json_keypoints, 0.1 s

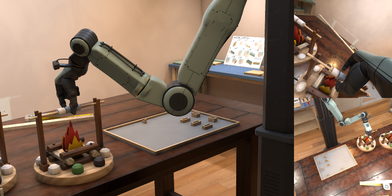R 552 316 1139, 0 -1 -100, 99 -13 0, 29, tips 19 23 149, 20 89 150, 8 52 88, -14 48 80. Base. Camera -618 1059 1504, 70 -67 -25, -70 -71 -5
{"arm": {"points": [552.2, 316.9, 1258.5, 527.8, 318.8, 1138.5, 576.2, 312.4, 1138.5], "thumb": [19.4, 22.7, 148.5], "index": [19.5, 89.5, 149.9], "middle": [7.6, 51.9, 88.5], "ring": [-13.7, 47.9, 79.6]}, "base": [0.0, 0.0, 0.000]}

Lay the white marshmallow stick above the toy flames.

{"arm": {"points": [552.2, 317.0, 1263.4, 527.7, 319.0, 1143.4, 576.4, 312.5, 1143.4], "thumb": [19.8, 22.9, 148.5], "index": [20.0, 88.4, 149.9], "middle": [7.5, 52.1, 88.9], "ring": [-13.7, 47.9, 79.9]}}
